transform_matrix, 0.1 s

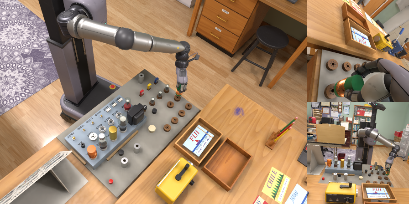R 613 -51 114, 0 0 -100, 51 -86 0, 26, tips 13 20 104, 21 58 105, 5 60 105, -9 36 47. Base. Camera 733 -843 1089, -17 54 -82, 89 44 11
matrix: 0.861 0.509 0.001 0.613 0.509 -0.861 0.004 -0.051 0.003 -0.003 -1.000 0.114; gripper: 0.026; thumb: 0.013 0.020 0.104; index: 0.021 0.058 0.105; middle: 0.005 0.060 0.105; ring: -0.009 0.036 0.047
base: 0.000 0.000 0.000

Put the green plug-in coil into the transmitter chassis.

gripper: 0.012; thumb: 0.017 0.053 0.090; index: 0.018 0.041 0.099; middle: 0.005 0.043 0.098; ring: -0.009 0.035 0.047
